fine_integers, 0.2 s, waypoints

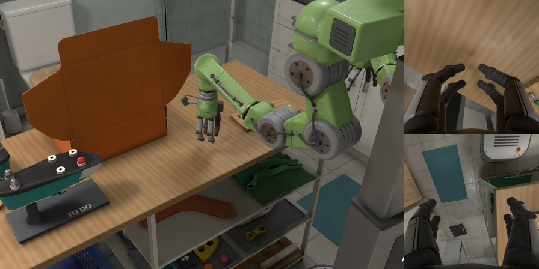R 416 -344 113, 0 0 -100, 0 100 0, 126, tips 18 -74 147, 18 74 147, -18 74 147, -18 -74 147. L 445 273 69, -4 -3 -100, 70 -72 -1, 24, tips 18 20 147, 18 -20 146, -18 -19 146, -18 20 147. Base. Camera -639 887 982, 71 -38 -59, -47 -88 1
41560,-34356,11293,-2,-31394,10,12610,1842,-7383,14668,1842,7365,14673,-1842,7365,14673,-1842,-7364,14674,44538,27341,6929,29002,11783,-683,2395,1838,1977,14656,1842,-2019,14610,-1842,-1948,14643,-1842,1971,14660,0,0,0

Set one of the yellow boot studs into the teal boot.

41564,-34344,11299,-1,-31409,-4,12610,1842,-7381,14668,1842,7362,14675,-1842,7362,14675,-1842,-7362,14675,46796,21331,7116,29528,10218,-666,2360,1834,1980,14660,1842,-2076,14628,-1842,-1889,14597,-1842,1971,14651,-12,14,0
